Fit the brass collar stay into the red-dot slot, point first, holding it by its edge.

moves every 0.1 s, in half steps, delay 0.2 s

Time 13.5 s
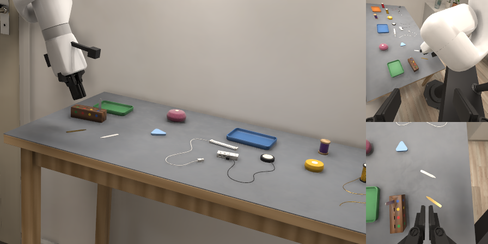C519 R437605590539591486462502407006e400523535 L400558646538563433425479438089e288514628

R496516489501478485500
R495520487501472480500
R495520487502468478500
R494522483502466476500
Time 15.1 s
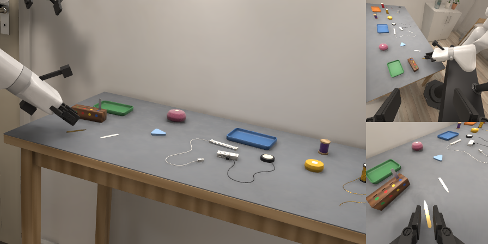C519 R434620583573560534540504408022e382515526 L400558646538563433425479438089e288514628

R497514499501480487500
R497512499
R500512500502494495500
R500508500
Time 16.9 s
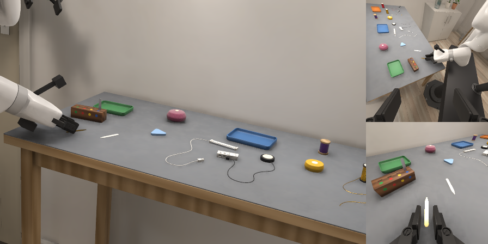C519 R433625582571551549556500417022e384521536 L400558646538563433425479438089e288514628

R497506503500498500493
hold
hold
hold
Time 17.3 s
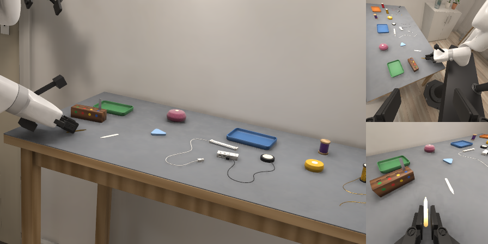C519 R434625581571551548556500417010e384521535 L400558646538563433425479438089e288514628

R499506503499500503500
hold
hold
hold
R499502503
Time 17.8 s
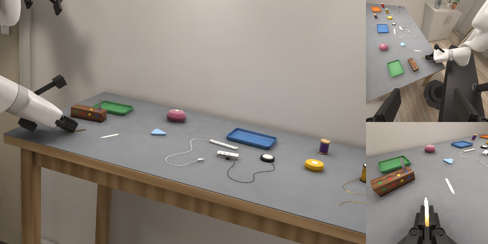C519 R434625582571551548556500417007e384521535 L400558646538563433425479438089e288514628

R499498503
R499488503
R498480501
R500478500
R499484498
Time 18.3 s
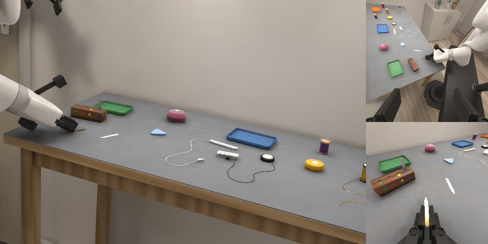C519 R433625582571552548556500417007e384520534 L400558646538563433425479438089e288514628

R500490500
hold
hold
hold
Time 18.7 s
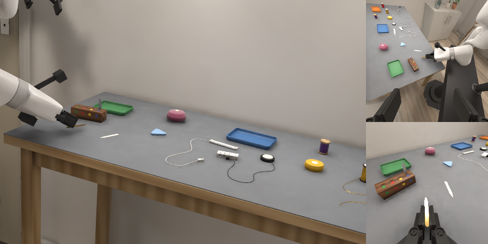C519 R434622582571552548556500417007e383518531 L400558646538563433425479438089e288514628

R503494501499506503500
R503488503496514506500
R502482506493522511500
R501480504490528514500
R502476506490532519500
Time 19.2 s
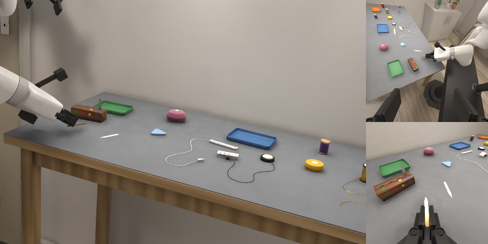C519 R434620582572553545553501415007e383516529 L400558646538563433425479438089e288514628

R503474508491536521500
R502474510489538523500
R504476511490542525500
R503478514492540524500
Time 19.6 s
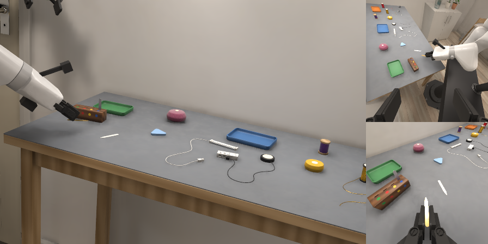C519 R434616583573562529537501407007e382513524 L400558646538563433425479438089e288514628

R505480513492542524500
R505480513494540525500
R506480515497540527500
R509482514499540526500
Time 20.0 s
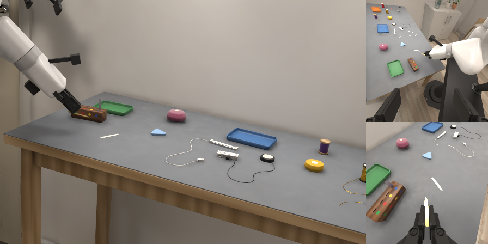C519 R435612585567573509513500401007e385515527 L400558646538563433425479437089e288514628

R507482514499540526500
R507484514501540525500
R507484514501540525500
R508486516503540525500
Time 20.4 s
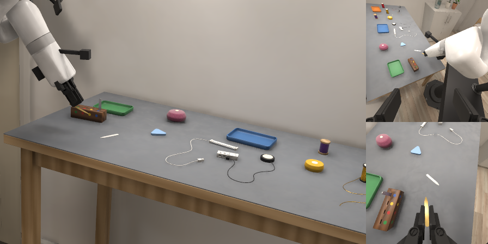C519 R436608588555583493488499401007e392519532 L400558646538563433425479437089e288514628

R509486518505540526500
R508488516509540524500
R506490517509540524500
R506490517510540522500
